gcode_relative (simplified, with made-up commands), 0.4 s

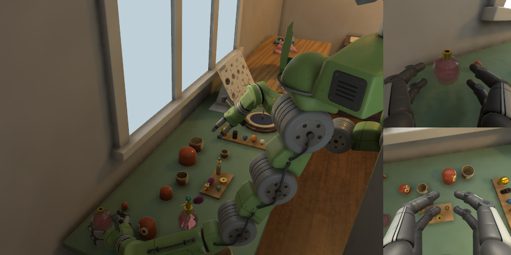R 585 1 1054, 54 21 -82, 36 -93 0, 27, tips 18 -21 147, 18 22 146, -18 21 147, -18 -21 147. L 532 537 876, 96 0 -29, 0 -100 0, 86, tips 18 51 146, 18 -50 147, -18 -50 147, -18 50 147. Base. Camera -319 790 1766, 70 -50 -51, -57 -82 2

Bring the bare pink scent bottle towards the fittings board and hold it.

T1 G91 G1 X0.4 Y0.3 Z-0.2
T2 G91 G1 X34.3 Y0.7 Z-19.6 A0.0 B0.0 C0.0 S74.2
T2 M100 (thumb) 0.0 -4.3 0.0
T2 M100 (index) 0.0 5.9 0.0
T2 M100 (middle) 0.0 5.9 0.0
T2 M100 (ring) 0.0 -5.9 -0.1
